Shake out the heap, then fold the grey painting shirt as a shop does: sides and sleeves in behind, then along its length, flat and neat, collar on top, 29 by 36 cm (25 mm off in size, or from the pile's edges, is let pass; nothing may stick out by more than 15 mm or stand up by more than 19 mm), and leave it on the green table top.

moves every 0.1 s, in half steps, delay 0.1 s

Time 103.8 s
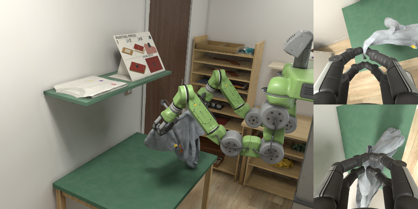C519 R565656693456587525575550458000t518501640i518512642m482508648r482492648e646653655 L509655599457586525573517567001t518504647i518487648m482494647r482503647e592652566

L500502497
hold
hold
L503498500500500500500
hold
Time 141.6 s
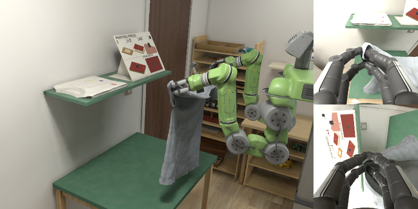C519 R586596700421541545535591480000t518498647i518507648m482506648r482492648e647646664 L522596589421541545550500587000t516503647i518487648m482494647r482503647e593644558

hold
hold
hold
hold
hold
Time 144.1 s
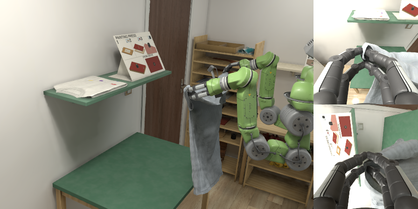C519 R605597689421541545536591479000t518498647i518507648m482506648r482492648e668646652 L542597578421541545550500587000t516503647i518487648m482494647r482503647e615644546

hold
hold
hold
hold
hold
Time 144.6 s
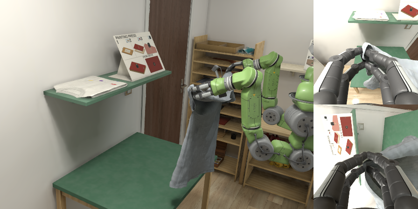C519 R608596688421541545535591480000t518498647i518507648m482506648r482492648e668646652 L544596576421541545550500587000t516503647i518487648m482494647r482503647e615644546

L509496495
R514502493e500508500 L512502492e500508500
R509518495e499522502 L509518495e499522502
R503536500e499536502 L503536500e499536502
R497548503e500548500 L496548502e499546502
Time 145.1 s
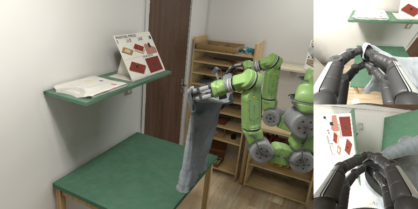C519 R609600687421541545535591480000t518498647i518507648m482506648r482492648e669651651 L545600576421541545550500587000t516503647i518487648m482494647r482503647e615649546

R497556503e501556498 L496558502e503554500
R500554500e501554498 L502554501e503554500
R505548497e500550500 L507548498e500550500
R508540496e499544502 L508540496e497544500
R505538497e499540502 L505538497e497540500
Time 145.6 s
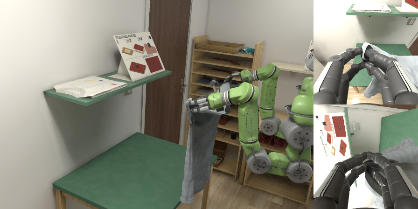C519 R608614688421541545535591480000t518498647i518507648m482506648r482492648e669664651 L544615576421541545550500587000t516503647i518487648m482494647r482503647e616663545

R503540500e500542500 L501538498e499540502
R500540500e499540502 L500538500e499538502
R502538501e499538502 L502538501e499538502
R503538500e499538502 L503536500e500538500
R504536498e499536502 L504534498e500536500
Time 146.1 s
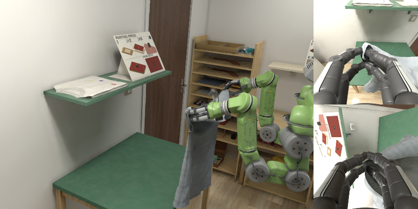C519 R608624688421541545535591480000t518498647i518507648m482506648r482492648e669673651 L544624576421541545550500587000t516503647i518487648m482494647r482503647e615671546

R504524498e496528502 L504526498e494530501
R504510498e496514502 Le493516502
hold
hold
hold
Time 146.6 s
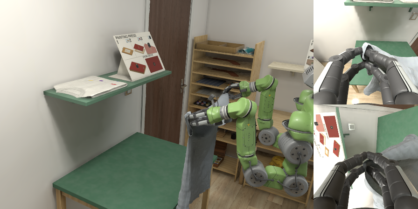C519 R608629688421541545535591480000t518498647i518507648m482506648r482492648e668679652 L544629576421541545550500587000t516503647i518487648m482494647r482503647e615677546

hold
hold
R500508500498500496500 L500508500498500496500
R496518502495500491500 L496518502495500491500e491496505
R491530505493500489500 L491530505493500489500e488504508
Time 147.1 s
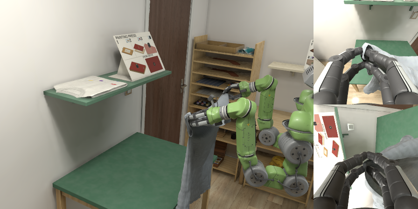C519 R608630688422543545537590479000t518498647i518507648m482506648r482492648e669679651 L544630576422543545550500587000t516503647i518487648m482494647r482503647e615677546

R487542510493500489500 L485542508493500489500e490514509
R483558512492500488500e501512498 L483556512495500488500e492524509
R481564513493500489500 L480564512495500488500
R478568513493500489500 L478568513493500489500
R477568515493500489500 L477570515493500489500
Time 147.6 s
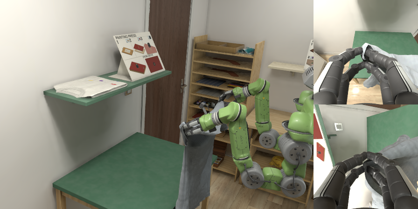C519 R603644691427554542547584473000t518498647i518507648m482506648r482492648e669682650 L539644579427554542550500587000t516503647i518487648m482494647r482503647e613681548

R477568515495500488500 L477568515493500489500
R477568515495500488500 L476566514493500489500
R473566517493500489500 L476566514493500489500
R470566517495500491500 L474568515493500489500
R466570519495500491500 L470570517495500491500
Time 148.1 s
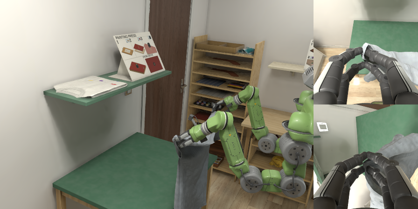C519 R595664696434564538556577468000t518498647i518507648m482506648r482492648e668691650 L531665584434564538550500587000t516503647i518487648m482494647r482503647e613689550

R462576523495500491500 L468574520495500491500
R458580525494500492500 L466580522495500491500
R457582527494500492500 L464582522495500491500
R457580527495500491500 L464580522494500492500
R458576525495500491500 L465576520494500492500
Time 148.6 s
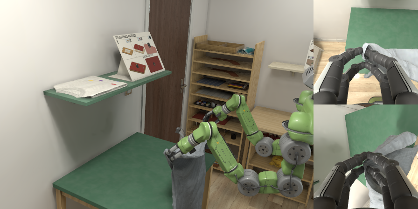C519 R583686702440572534563569464000t518498647i518507648m482506648r482492648e665697651 L521686589440572535550500586000t516503647i518487648m482494647r482503647e612695553

R460572524495502491500 L468572520495498491500
R461566522494500492500 L470566517495498491500
R466556519494500492500 L474556515495500491500
R474544515495500491500 L480546512494500492500
R483530512496500492500 L487530510495500493500
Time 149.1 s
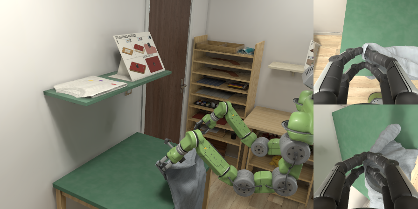C519 R574702708446579530568562461000t518498647i518507648m482506648r482492648e661698653 L513702594447579531550500587000t516503647i518487648m482494647r482503647e609696555

R491518508496500492500 L493518505496500492500
R497508503497500495500 L499508502497500495500
hold
hold
hold
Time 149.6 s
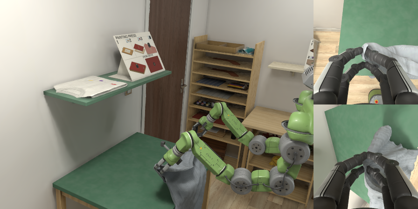C519 R571706709450582528571557459000t518498647i518507648m482506648r482492648e658696655 L512706595450582528550500587000t516503647i518487648m482494647r482503647e606695556

hold
hold
hold
hold
hold
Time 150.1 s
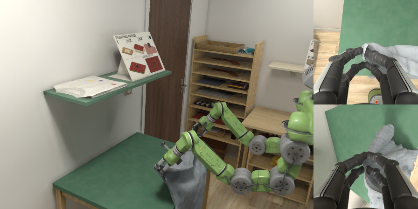C519 R571706709450582528571557459000t518498647i518507648m482506648r482492648e658696655 L512706595450582529550500587000t516503647i518487648m482494647r482503647e606695556

hold
hold
hold
hold
hold
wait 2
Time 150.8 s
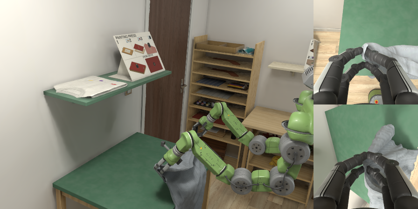C519 R571706709450582528571557459000t518498647i518507648m482506648r482492648e658696655 L512706595450582529550500587000t516503647i518487648m482494647r482503647e606695556

hold
hold
hold
hold
hold
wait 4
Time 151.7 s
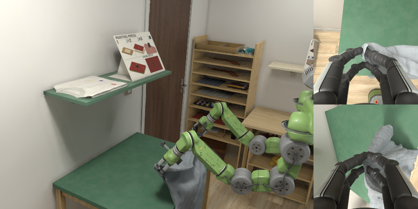C519 R572706709450582528571557459000t518498647i518507648m482506648r482492648e658696655 L512706595450582529550500587000t516503647i518487648m482494647r482503647e606695556

hold
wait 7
B503500500
B510501500
L500498500 B517501500
B524502500
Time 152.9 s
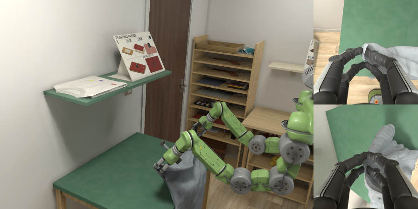C519 R569706710450582529571558459000t518498647i518507648m482506648r482492648e654696657 L509706596450582529550500587000t516503647i518487648m482494647r482503647e603695558

B529502500
B535503500
B540503500
B545503500
B548503500
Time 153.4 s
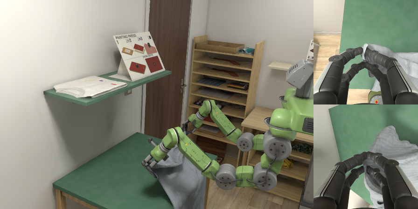C519 R551706719450582529571557459000t518498647i518507648m482506648r482492648e637696665 L491706605450582529550500587000t516503647i518487648m482494647r482503647e585695566

B551504500
B553504500
R501498498 B555504500
B556504500
B556505500
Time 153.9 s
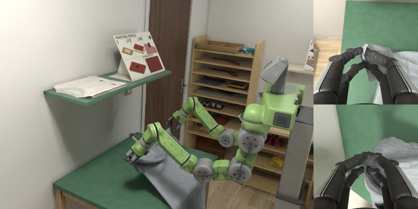C519 R528706730450582528571557459000t518498647i518507648m482506648r482492648e617696675 L468706616450582529550500587000t516503647i518487648m482494647r482503647e565695576

B555505500
B553504500
B551503500
B549503500
B545503499
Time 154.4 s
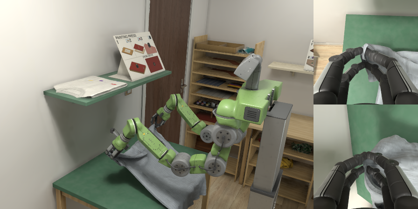C519 R502706742450582529571557459000t518498647i518507648m482506648r482492648e591696687 L442706628450582529550500587000t516503647i518487648m482494647r482503647e539695588

B540503499
B535503500
B530503501
B524502500
B518501500
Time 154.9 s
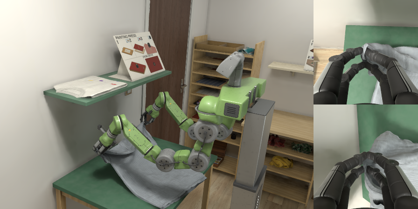C519 R484706751450582529571557459000t518498647i518507648m482506648r482492648e570696697 L424706637450582529550500587000t516503647i518487648m482494647r482503647e519695598

B512501500
hold
hold
hold
hold
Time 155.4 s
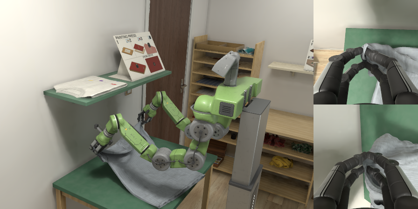C519 R481706752450582529571557459000t518498647i518507648m482506648r482492648e568696698 L422706638450582529550500587000t516503647i518487648m482494647r482503647e516695600

hold
hold
hold
hold
hold
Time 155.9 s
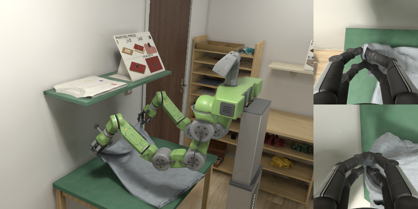C519 R481706752450582528571557459000t518498647i518507648m482506648r482492648e567696698 L421706638450582529550500587000t516503647i518487648m482494647r482503647e516695600

hold
hold
hold
hold
hold
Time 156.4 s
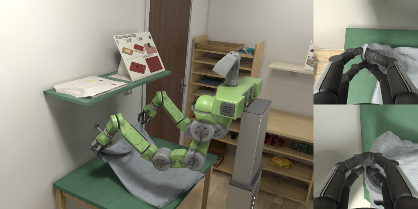C519 R481706752450582529571557459000t518498647i518507648m482506648r482492648e567696698 L421706638450582529550500587000t516503647i518487648m482494647r482503647e516695600

hold
hold
hold
hold
hold
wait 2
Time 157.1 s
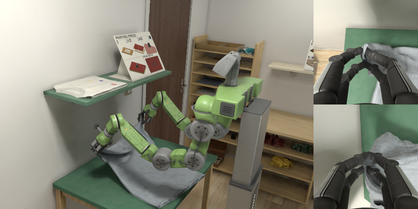C519 R481706752450582529571557459000t518498647i518507648m482506648r482492648e567696698 L421706638450582529550500587000t516503647i518487648m482494647r482503647e516695600

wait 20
R503500500 L503500500
R503510500e499510502 L503510500e497510500
R501524498e497526500 L503524500e496526502
R501540498e497540500 L501540498e497540500
R501550498e500546500 L500550500e500546500
R503550500e500546500 L501550498e500546500
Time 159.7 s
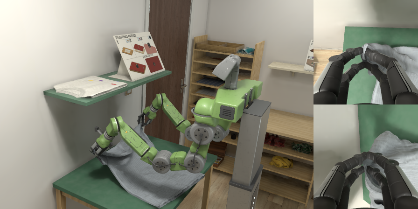C519 R481713752450582529571557459000t518498647i518507648m482506648r482492648e568703698 L421713638450582529550500587000t516503647i518487648m482494647r482503647e516702600

R503546500e499546502 L504546498e500546500
R503542500e499544502 L504542498e497544500
R501540498e496542502 L503540500e496542502
R501530498e495536503 L500528500e493536502
R501514498e495520503 L501514498e493520502
